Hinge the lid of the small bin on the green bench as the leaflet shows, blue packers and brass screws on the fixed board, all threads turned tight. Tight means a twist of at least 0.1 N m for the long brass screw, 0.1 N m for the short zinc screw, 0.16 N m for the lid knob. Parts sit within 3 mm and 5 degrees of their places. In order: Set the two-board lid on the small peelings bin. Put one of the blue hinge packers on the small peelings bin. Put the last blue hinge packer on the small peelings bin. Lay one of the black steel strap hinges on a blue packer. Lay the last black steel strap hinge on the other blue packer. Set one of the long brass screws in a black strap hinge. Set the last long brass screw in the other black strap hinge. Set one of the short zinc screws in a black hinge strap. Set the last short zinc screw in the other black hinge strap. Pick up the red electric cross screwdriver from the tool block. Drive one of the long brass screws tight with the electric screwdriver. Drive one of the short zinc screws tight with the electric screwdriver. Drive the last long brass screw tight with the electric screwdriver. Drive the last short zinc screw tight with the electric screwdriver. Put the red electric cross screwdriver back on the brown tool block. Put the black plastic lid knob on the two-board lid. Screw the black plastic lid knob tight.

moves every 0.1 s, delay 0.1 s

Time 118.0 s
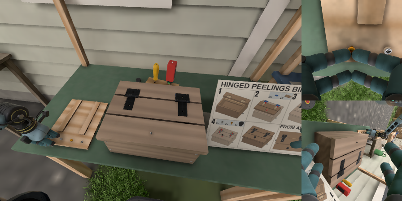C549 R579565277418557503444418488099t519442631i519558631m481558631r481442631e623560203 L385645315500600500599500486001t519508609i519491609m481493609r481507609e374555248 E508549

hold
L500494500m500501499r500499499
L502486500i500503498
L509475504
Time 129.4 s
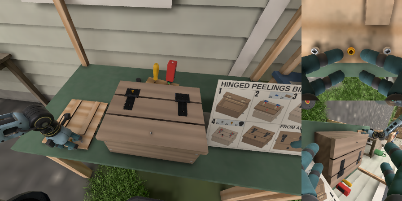C549 R579565277418557503444418488099t519442631i519558631m481558631r481442631e623560203 L409645311500600500599500485018t519517609i519483609m481483609r481517609e374555253 E508549

L499500499t500495500i500505500m500505500r500495500
Lt500495500i500505500m500505500r500495500
Lt500495500i500505500m500505500r500495500
Lt500495500i500505500m500505500r500495500
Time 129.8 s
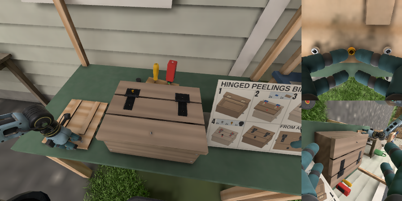C549 R579565277418557503444418488099t519442631i519558631m481558631r481442631e623560203 L409645311500600501599500485006t519511609i519489609m481489609r481511609e374555253 E508549

Lt500495500i500505500m500505500r500495500
Lt500501500i500500501m500505500r500495500
Lt500499499i500501499m500501499r500499499
Li500503497m500501498r500499498
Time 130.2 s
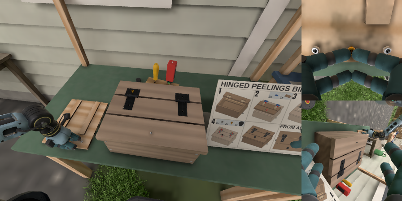C549 R579565277418557503444418488099t519442631i519558631m481558631r481442631e623560203 L409644311500600501599500485001t519508609i519491610m481493609r481507609e374555253 E508549

Lt500497499i500503498m500502498r500498498
hold
hold
L500494500
L501486501t500498499i500503499m500501500r500499500
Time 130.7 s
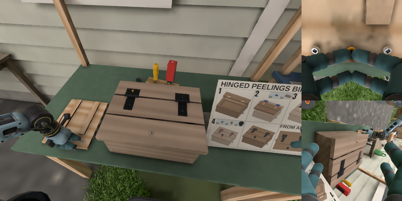C549 R579565277418557503444418488099t519442631i519558631m481558631r481442631e623560203 L409644311500600501599500485001t519508609i519491609m481494608r481507608e374555253 E508549

L506472505
L513461511
L522451518m500501499r500499499
L528446525
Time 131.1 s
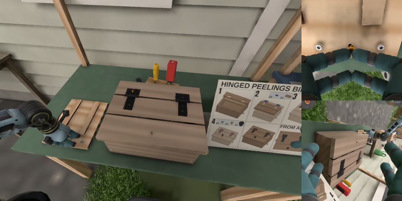C549 R579565277418557503444418488099t519442631i519558631m481558631r481442631e623560203 L411638313500600501599500485000t519508609i519491610m481493609r481507609e374554252 E508549

L533443529
L535441531
L536440532
L537439532
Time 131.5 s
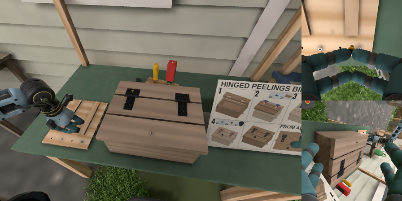C549 R579565277418557503444418488099t519442631i519558631m481558631r481442631e623560203 L419622321500600501599500485000t519508609i519491610m481493609r481507609e375553259 E508549

Re500501500 L537440532e518483547
L539441531
L546447528
L554456524
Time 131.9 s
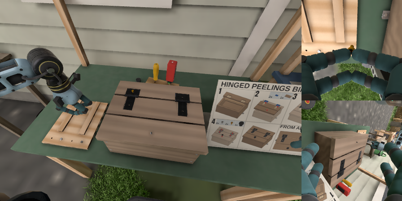C549 R579565277418557503443418488099t519442631i519558631m481558631r481442631e623560203 L430604331500600500599500485000t519508609i519491610m481493609r481507609e380549273 E508549

L563470518
L570484512
L574494507e544487546
L576500504e547488543
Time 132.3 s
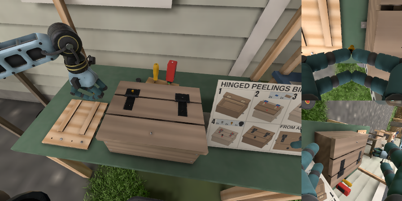C549 R579565277418557503443418488099t519442631i519558631m481558631r481442631e623560203 L448593337500600500599500485000t519508609i519491610m481493609r481507609e389544288 E508549

L576502503
L576502503
L576503503
L576503503
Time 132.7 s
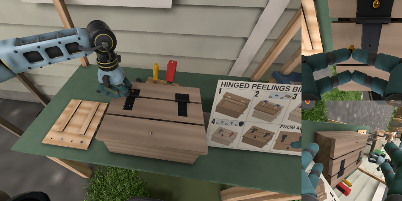C549 R579565277418557503443418488099t519442631i519558631m481558631r481442631e622560203 L470593339499600500599501485000t519508609i519491610m481493609r481507609e404541301 E508549

L577504503
L577504503
L577504503
L576503503
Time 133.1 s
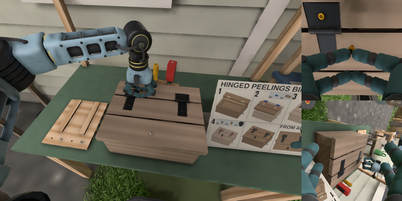C549 R579565276418557503443418488099t519442631i519558631m481558631r481442631e622560203 L493594340499600500599501485000t519508609i519491610m481493609r481507609e424540310 E508549

L576503503501500499500
L575503503
L570506503
L562509502
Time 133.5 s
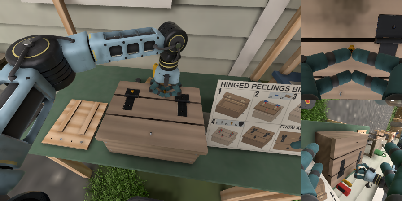C549 R579565276418557503443418488099t519442631i519558631m481558631r481442631e622560203 L516595342499600499599501485000t519508609i519491610m481493609r481507609e446541312 E508549

L544516502
L526521501
L511518501
L502512500
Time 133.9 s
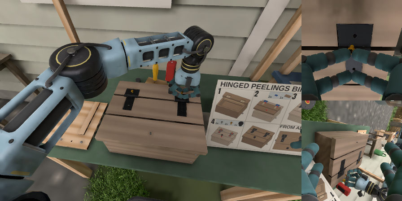C549 R579565276418557503444418488099t519442631i519558631m481558631r481442631e622560203 L532599342499600499599501485000t519508609i519491610m481493609r481507609e463544309 E508549

hold
L499502499
hold
hold
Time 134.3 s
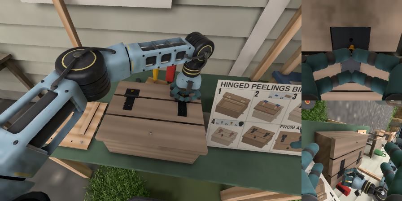C549 R579565276418557503444418488099t519442631i519558631m481558631r481442631e622560203 L534602342500600500599500485000t519508609i519491610m481493609r481507609e464545309 E508549

hold
hold
L497499499
hold
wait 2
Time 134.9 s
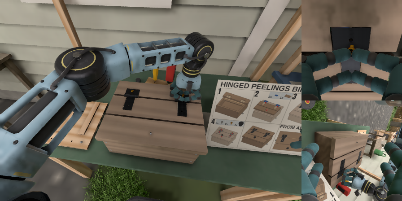C549 R579565276418556503444418488099t519442631i519558631m481558631r481442631e622560203 L533602343500600500599500485000t519508609i519491610m481493609r481507609e464545309 E508549

hold
L498504502
L498507504
L498507504
hold
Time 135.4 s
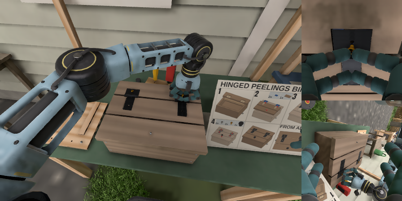C549 R579565276418556503444418488099t519442631i519558631m481558631r481442631e622560203 L533604344500600500599500485000t519508609i519491610m481493609r481507609e464546309 E508549

hold
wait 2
L499500500
L499501500
L499503500
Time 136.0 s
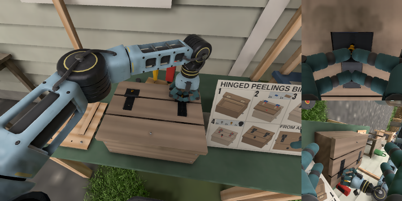C549 R579565276418556503444418488099t519442631i519558631m481558631r481442631e622560203 L533604344500600500599500485000t519508609i519491610m481493609r481507609e464547309 E508549

L499505499
L498506499
L498507499
hold
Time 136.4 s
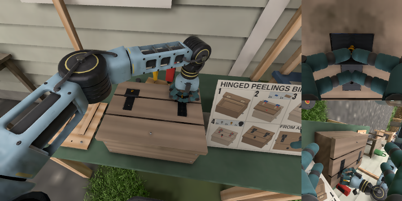C549 R579565276418556503444418488099t519442631i519558631m481558631r481442631e622560203 L533606344500600500599500485000t519508609i519491610m481493609r481507609e465547309 E508549

Li500502498
L498500499
L498498499
L498495499i500502499
L498492499
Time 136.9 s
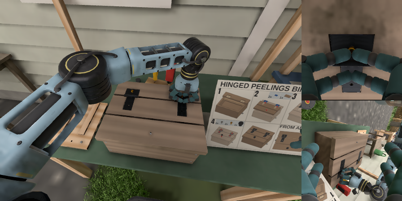C549 R579565277418556503444418488099t519442631i519558631m481558631r481442631e622560203 L533606344500600501599500485001t519508610i519491609m481493609r481507609e464548309 E508549

L498488499
L499486499
L499489499
hold
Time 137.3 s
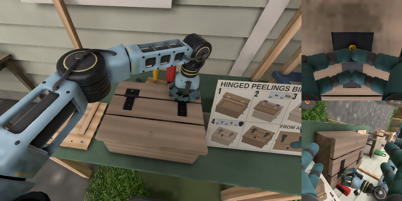C549 R579565276418557503444418488099t519442631i519558631m481558631r481442631e622560203 L533603344500600501599500485000t519506609i519492609m481493609r481507609e465546309 E508549

hold
hold
hold
L486496498t500501500m500500499r500500499
L471493497t500505500i500496500m500495500r500505500
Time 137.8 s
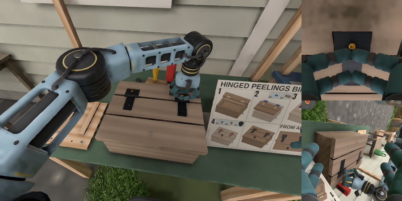C549 R579565276418556503444418488099t519442631i519558631m481558631r481442631e622560203 L533602344500600500599500485000t519506609i519492609m481493609r481507609e465546309 E508549

L451492495t500510500i500490500m500490500r500510500e446489511
L435493494t500511500i500489500m500489500r500511500
L424494493r500509500
L419495493m500495500
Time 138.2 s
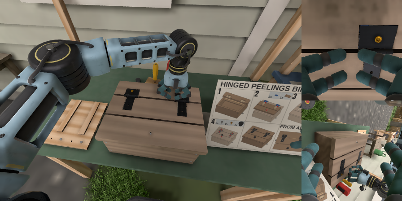C549 R579565276417556503444418488099t519442631i519558631m481558631r481442631e622560203 L519600343500600501599500485016t519517609i519484609m481484609r481516609e452543312 E508549

L418495493
L418495493
L418495492
L417495493
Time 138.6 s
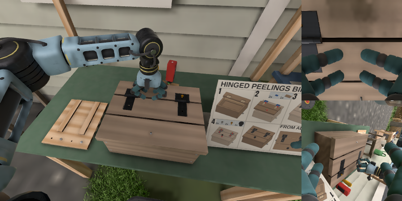C549 R579565276417556503444418488099t519442631i519558631m481558631r481442631e622560203 L496599342501600501599499485021t519519609i519481609m481481609r481519609e428541311 E508549

L417495493
L417495493
L417495492e440502460
L417496492
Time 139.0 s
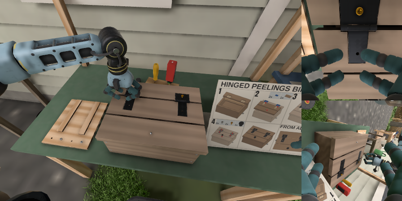C549 R579565276417556503444418488099t519442631i519558631m481558631r481442631e622560203 L472597340501600501599499485022t519519609i519481609m481481609r481519609e407542303 E508549

L418497492
L419500491
L421510486499499501500
L425521481
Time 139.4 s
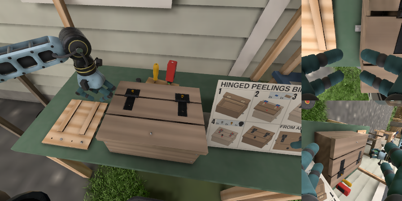C549 R579565277417556503444418488099t519442631i519558631m481558631r481442631e622560203 L447597338501600501599499485022t519519609i519481609m481481609r481520609e391544289 E508549

L432534475
L439543471
L444549469
L446551468
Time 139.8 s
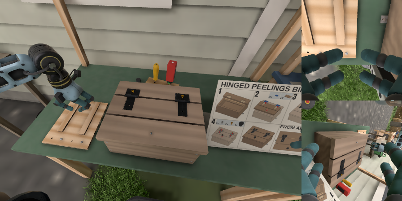C549 R579565277418556503444418488099t519442631i519558631m481558631r481442631e623560203 L427607331501600501599499486022t519519609i519481609m481481609r481520609e380549273 E508549

L447552467
L447552467
L448552467
L449551467e496505460
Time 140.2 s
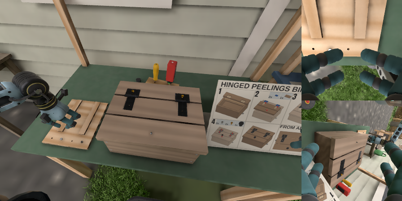C549 R579565277418557503444418488099t519442631i519558631m481558631r481442631e623560203 L411623322500600500599500486022t519519609i519481609m481481609r481520609e375553258 E508549

L456544471e498504467
L465535477e499504475
L477522484
hold
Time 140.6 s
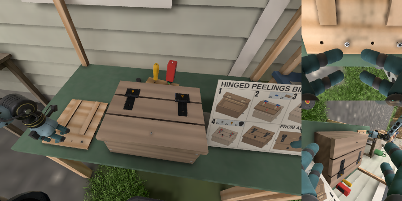C549 R579565277418557503443418488099t519442631i519558631m481558631r481442631e623560204 L398636314500600500599500486022t519519609i519481609m481481609r481520609e374554247 E508549

L495505496
hold
hold
hold
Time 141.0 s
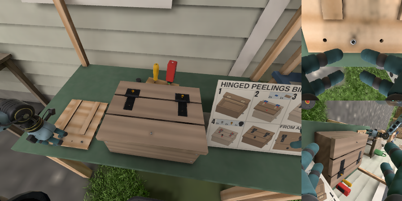C549 R579565277418557503444418488099t519442631i519558631m481558631r481442631e623560203 L396638313500600500599500486022t519519609i519481609m481481609r481520609e374555245 E508549

hold
hold
L501499499
L502499500
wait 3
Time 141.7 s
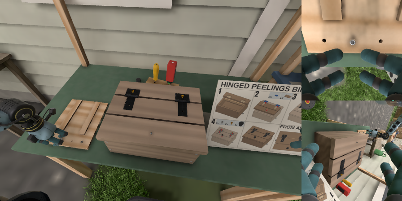C549 R579565277418557503444418488099t519442631i519558631m481558631r481442631e623560203 L397638313500600500599500486022t519519609i519481609m481481609r481520609e374555245 E508549

L500500499
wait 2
L500509499
L501517500
L501522500
L500521500
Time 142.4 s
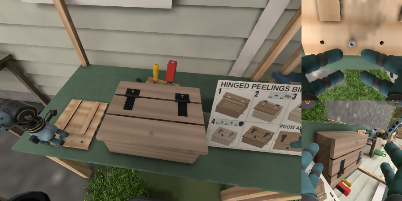C549 R579565277418557503444418488099t519442631i519558631m481558631r481442631e623560203 L397641313500600500599500486022t519519609i519481609m481481609r481520609e374555247 E508549

L500515499
L500508499500500500500
hold
Lt500495500i500505500m500505500r500495500
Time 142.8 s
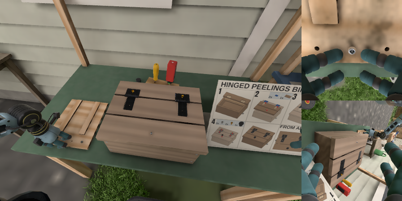C549 R579565277418557503443418488099t519442631i519558631m481558631r481442631e623560203 L397645313500600500599500486022t519519609i519481609m481481609r481520609e374555249 E508549

hold
Lt500495500i500505500
Lt500495500i500505500m500505500r500495500
Lt500495500i500505500m500505500r500495500
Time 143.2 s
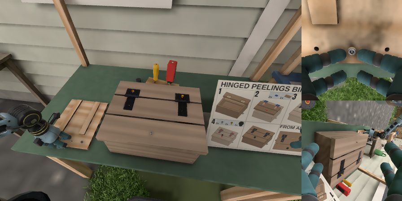C549 R579565277418557503444418488099t519442631i519558631m481558631r481442631e623560203 L397646313500600500599500486012t519514609i519486609m481485609r481515609e374555250 E508549

Lt500495500i500505500m500505500
Lt500495500i500505500m500505500r500495500
Lt500495500i500505500m500505500r500495500
Lt500501500i500499500m500505500
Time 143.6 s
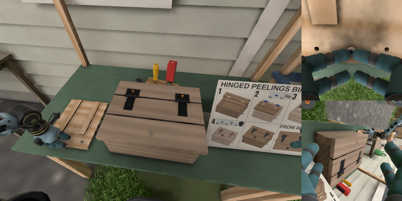C549 R579565277418557503444418488099t519442631i519558631m481558631r481442631e623560203 L397645313500600500599500486001t519508609i519491609m481491609r481510609e374555250 E508549

Lr500495501
Lt500498498i500503498m500501499r500499499
Lm500501498r500499498
hold
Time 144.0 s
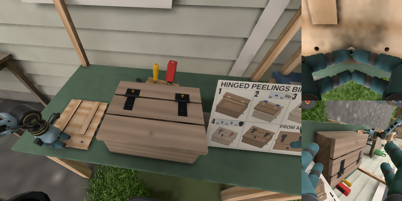C549 R579565277418557503444418488099t519442631i519558631m481558631r481442631e623560203 L397645313500600500599500486001t519508609i519491609m481493609r481507609e374555249 E508549

hold
L500493499
L501485500
L509471503
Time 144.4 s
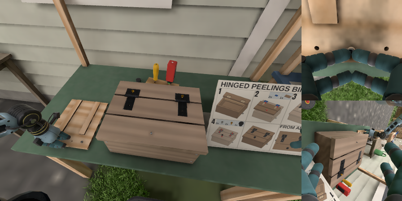C549 R579565277418557503444418488099t519442631i519558631m481558631r481442631e623560203 L397645313500600500599500486001t519508609i519491609m481494608r481507608e374555249 E508549

L519459506t500498500m500501500
L532449509m500500501
L540444512m500499500r500500501
L546441515t500499499
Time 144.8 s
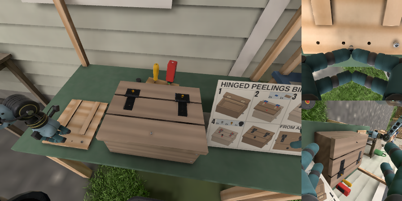C549 R579565277418557503444418488099t519442631i519558631m481558631r481442631e623560203 L403633315500600500599500486000t519507610i519491610m481493609r481507608e374554248 E508549

L549440515m500500499
L550439516r500500499
L550439515
L551439515
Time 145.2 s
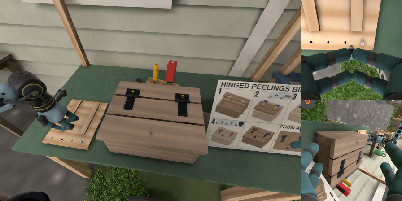C549 R579565277418557503443418488099t519442631i519558631m481558631r481442631e623560203 L417615320500600500599500486001t519508610i519491609m481493608r481508609e374553255 E508549

L553441515
L558449515e521482554
L565460515e527478558
L571476514
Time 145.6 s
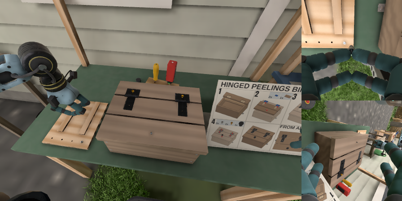C549 R579565277418557503443418488099t519442631i519558631m481558631r481442631e623560203 L433598325500600500599500486001t519508610i519491609m481493608r481508608e378550269 E508549

L575489513
L578499511
L578505511
L574509510
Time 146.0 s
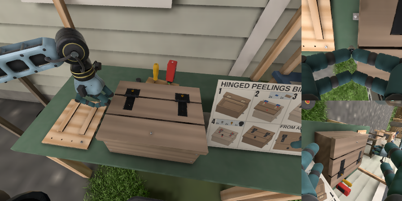C549 R579565277418557503443418488099t519442631i519558631m481558631r481442631e623560203 L455594329499600500599501486001t519508610i519491609m481493608r481508608e389544287 E508549

L567513509e548495540
L549519505
L530523502
L514520500
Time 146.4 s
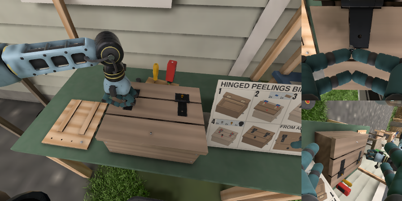C549 R579565277418557503444418488099t519442631i519558631m481558631r481442631e622560203 L474598332499600499599501486001t519508610i519491609m481493608r481508608e403542300 E508549

hold
hold
hold
hold
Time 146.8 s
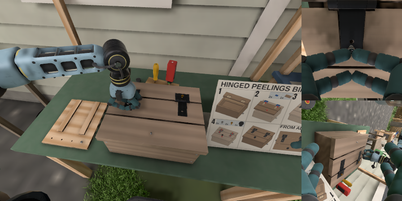C549 R579565277418557503444418488099t519442631i519558631m481558631r481442631e622560203 L477602332500600500599500486001t519508610i519491609m481493608r481508608e406543302 E508549

hold
hold
hold
L498499499
hold
L498500499
L498500499
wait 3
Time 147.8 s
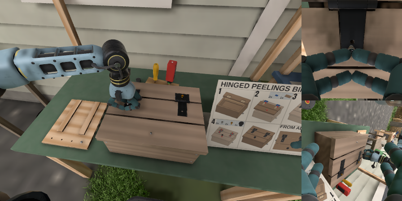C549 R579565277418556503444418488099t519442631i519558631m481558631r481442631e622560203 L476602332500600500599500486001t519508610i519491609m481493608r481508608e406543302 E508549

L500503501
L500507502
hold
L500505501
hold
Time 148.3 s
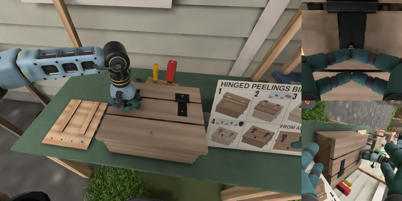C549 R579565277418556503444418488099t519442631i519558631m481558631r481442631e622560203 L476604333500600500599500486001t519508610i519491609m481493608r481508608e406544303 E508549

hold
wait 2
L499501498
L499502498
L499504499
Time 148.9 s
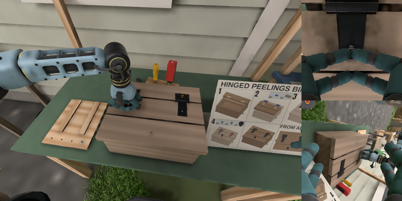C549 R579565277418556503444418488099t519442631i519558631m481558631r481442631e622560203 L477605333500600500599500486001t519508610i519491609m481493608r481508608e406544303 E508549

L499505499
L500506499
hold
L499502499
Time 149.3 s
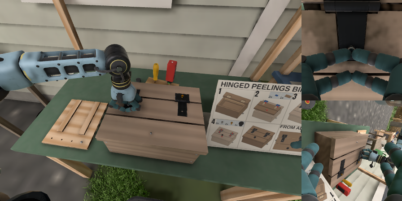C549 R579565277418557503444418488099t519442631i519558631m481558631r481442631e622560203 L477606332500600500599500486001t519508609i519491609m481493608r481508608e406545303 E508549

L499500499
L499498499
L499495499
L499491499
L499487499
L499486499i500501499
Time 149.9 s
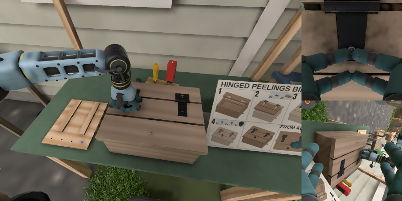C549 R579565277418556503444418488099t519442631i519558631m481558631r481442631e622560203 L477605332500600500599500486000t519507609i519492609m481493608r481508608e406545303 E508549

hold
hold
hold
hold
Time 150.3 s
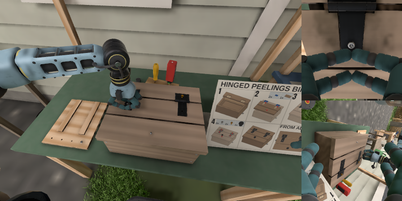C549 R579565277418556503444418488099t519442631i519558631m481558631r481442631e622560203 L477602332500600500599500486000t519507609i519492608m481493608r481508608e406544303 E508549

L500499499
hold
L498498499
L489496498t500502500i500498500m500497501r500502501
L477492496t500508500i500492501m500492501r500507501
L460491493t500512500i500489501m500489501r500511501
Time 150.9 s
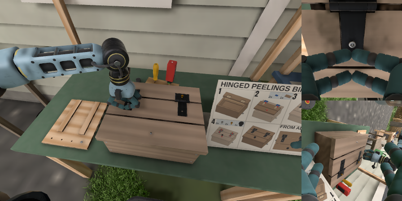C549 R579565277418556503444418488099t519442631i519558631m481558631r481442631e622560203 L475601332500600500599500486000t519508609i519492608m481492608r481509608e406543302 E508549

L445490490
L435491489i500494500m500494500
L430492488
L428494487
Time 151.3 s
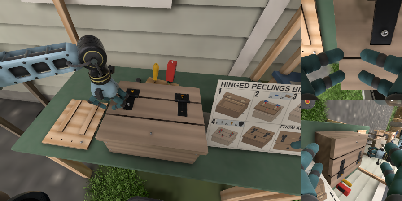C549 R579565277417556503444418488099t519442631i519558631m481558631r481442631e622560203 L460599330500600501599500486021t519519609i519482609m481482609r481518609e395544294 E508549

L429499485
L436513482
L444528478
L456544475
